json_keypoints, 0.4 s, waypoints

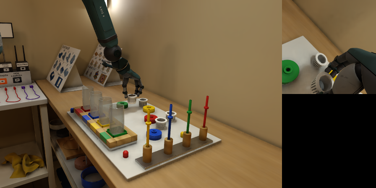R 659 69 102, 0 0 -100, 100 9 0, 46, tips 15 15 124, 21 75 125, 4 76 125. Base. Camera 137 -797 418, 53 80 -30, 84 -55 2
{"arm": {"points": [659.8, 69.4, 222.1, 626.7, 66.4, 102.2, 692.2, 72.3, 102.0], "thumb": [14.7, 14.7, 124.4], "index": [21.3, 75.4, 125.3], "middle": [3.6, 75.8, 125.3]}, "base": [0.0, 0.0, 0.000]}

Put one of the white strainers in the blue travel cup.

{"arm": {"points": [546.6, 45.6, 311.5, 504.8, 43.4, 196.2, 555.3, 46.3, 189.1], "thumb": [14.9, 19.7, 123.5], "index": [21.2, 73.2, 124.6], "middle": [3.7, 73.8, 124.8]}, "base": [-0.2, 0.0, 0.000]}
